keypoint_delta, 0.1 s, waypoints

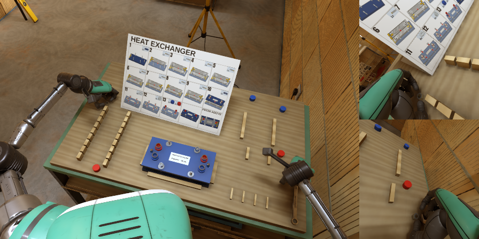R 411 867 398, 0 100 -1, 69 0 72, 14, tips 18 26 106, 17 67 108, 7 44 74, -10 41 66, -21 39 60. L -271 876 715, -1 100 0, -74 0 -68, 14, tips 17 -26 106, 18 -67 108, 6 -43 74, -10 -40 66, -21 -39 59. Base. Camera 907, 3 81 59, 100 -4 0

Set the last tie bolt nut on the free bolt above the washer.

R501516499506500504490500498t500505500i501495500m500500500r500500500l500500500 L500508500507501507493501494t501495500i501509500m500500500r500500500l500500500 B500499500
